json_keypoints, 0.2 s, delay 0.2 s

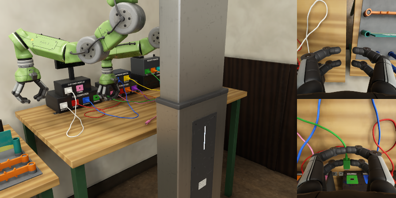R 453 10 46, -1 -1 -100, -2 100 -1, 0, tips 17 -5 129, 18 4 128, -18 14 129, -18 -14 129. L 403 416 145, 0 0 -100, -1 100 0, 25, tips 19 20 131, 18 -20 131, -18 -20 130, -18 20 131. Base. Camera -698 703 477, 73 -61 -31, -65 -76 -2
{"right": {"points": [454.2, 10.8, 166.3, 453.3, -0.3, 46.4, 452.9, 19.7, 46.2], "thumb": [17.1, -5.0, 128.8], "index": [18.4, 4.0, 128.4], "middle": [-18.4, 14.2, 129.0], "ring": [-18.4, -14.2, 129.2]}, "left": {"points": [402.9, 416.0, 264.5, 402.9, 437.9, 144.4, 403.5, 393.4, 144.6], "thumb": [18.7, 20.2, 130.7], "index": [18.4, -20.3, 130.6], "middle": [-18.4, -20.3, 130.4], "ring": [-18.4, 20.5, 130.6]}, "base": [0.0, 0.0, 0.000]}

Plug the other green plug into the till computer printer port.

{"right": {"points": [492.6, 28.8, 149.0, 492.6, 18.7, 29.0, 492.2, 38.7, 29.0], "thumb": [18.2, 17.9, 107.1], "index": [18.4, -29.6, 93.0], "middle": [-18.4, -22.2, 94.4], "ring": [-18.4, 22.7, 93.6]}, "left": {"points": [403.3, 416.3, 264.2, 403.3, 438.1, 144.1, 403.9, 393.7, 144.3], "thumb": [18.7, 20.4, 130.4], "index": [18.4, -20.4, 130.2], "middle": [-18.4, -20.2, 130.2], "ring": [-18.4, 20.2, 130.5]}}
